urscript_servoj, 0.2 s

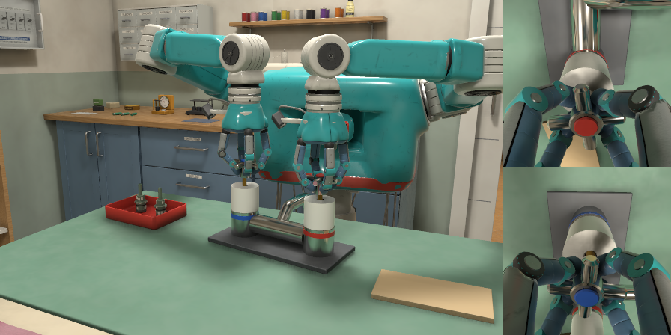R joints 108 41 -84 88 -71 86 126, 479 -83 139, 1 0 -100, -53 85 0, 15, tips 0 -14 120, 15 0 120, 0 14 121, -13 0 121. L joints 103 34 -76 76 -78 92 -86, 513 70 132, 1 0 -100, -86 -50 -1, 15, tips 0 14 121, 15 0 121, 0 -14 121, -13 0 121. Torso joints 341. Base. Camera 1262 230 338, -91 -35 -23, -36 93 0
servoj([1.8914, 0.7141, -1.4712, 1.5369, -1.2316, 1.4936, 2.2049]) # right
rq_move(226) # right
set_thumb([0.000, -0.014, 0.120]) # right
set_index([0.015, 0.000, 0.120]) # right
set_middle([0.000, 0.014, 0.121]) # right
set_ring([-0.013, 0.000, 0.121]) # right
servoj([1.7909, 0.5935, -1.3325, 1.3316, -1.3620, 1.6124, -1.5023]) # left
rq_move(226) # left
set_thumb([0.000, 0.014, 0.121]) # left
set_index([0.015, 0.000, 0.121]) # left
set_middle([0.000, -0.014, 0.121]) # left
set_ring([-0.013, 0.000, 0.121]) # left
set_torso([0.341])
set_base([0.000, 0.000, 0.0000])

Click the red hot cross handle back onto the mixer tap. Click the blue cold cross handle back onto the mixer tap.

servoj([1.8869, 0.7119, -1.4989, 1.5469, -1.2285, 1.4680, 2.2056]) # right
rq_move(255) # right
set_thumb([0.000, 0.014, 0.099]) # right
set_index([-0.023, 0.000, 0.086]) # right
set_middle([0.000, -0.023, 0.087]) # right
set_ring([0.023, 0.000, 0.086]) # right
servoj([1.7831, 0.5908, -1.3362, 1.3333, -1.3684, 1.6044, -1.5021]) # left
rq_move(255) # left
set_thumb([0.000, -0.016, 0.097]) # left
set_index([-0.024, 0.001, 0.085]) # left
set_middle([0.000, 0.025, 0.086]) # left
set_ring([0.024, 0.001, 0.085]) # left
set_torso([0.340])
set_base([0.000, 0.000, -0.0004])
